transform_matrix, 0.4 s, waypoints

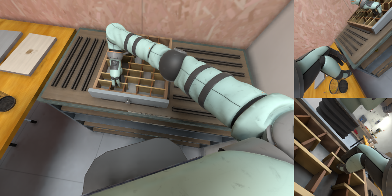R 475 2 69, -12 4 -99, -90 42 12, 1, tips 14 33 104, 19 45 106, 4 46 105. L 402 391 229, 0 0 -100, -90 43 0, 25, tips 13 -20 104, 18 -58 105, 3 -58 105. Base. Camera 123 -17 587, 42 -15 -89, -27 -96 4
right matrix: -0.419 -0.900 -0.119 0.475 -0.908 0.418 0.039 0.002 0.015 0.125 -0.992 0.069; gripper: 0.001; thumb: 0.014 0.033 0.104; index: 0.019 0.045 0.106; middle: 0.004 0.046 0.105
left matrix: -0.427 -0.904 -0.001 0.402 -0.904 0.427 -0.005 0.391 0.005 -0.001 -1.000 0.229; gripper: 0.025; thumb: 0.013 -0.020 0.104; index: 0.018 -0.058 0.105; middle: 0.003 -0.058 0.105
base: 0.000 0.000 0.000

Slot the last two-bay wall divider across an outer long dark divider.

right matrix: -0.420 -0.900 -0.118 0.475 -0.908 0.418 0.037 0.001 0.016 0.123 -0.992 0.065; gripper: 0.000; thumb: 0.014 0.036 0.102; index: 0.018 0.042 0.105; middle: 0.004 0.044 0.104
left matrix: -0.427 -0.904 -0.003 0.403 -0.904 0.427 -0.005 0.390 0.006 0.000 -1.000 0.228; gripper: 0.026
